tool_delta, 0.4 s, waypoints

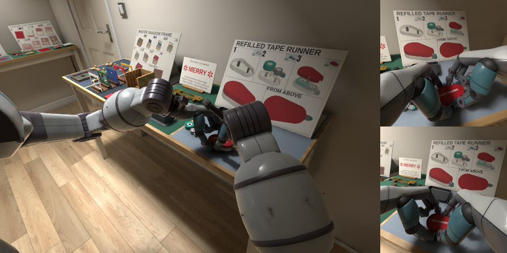R 81 430 530, -37 87 32, 65 0 76, 23, tips 21 28 153, 24 87 155, 9 55 79. L 57 443 552, 37 87 -32, -66 0 -75, 30, tips 22 -22 153, 22 -89 154, 8 -55 85. Camera 466, -4 57 82, 100 7 0

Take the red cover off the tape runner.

R503501490500500500485t503529492i503472491m500500500 L499500501500500500485t502470493i504528493m500500494
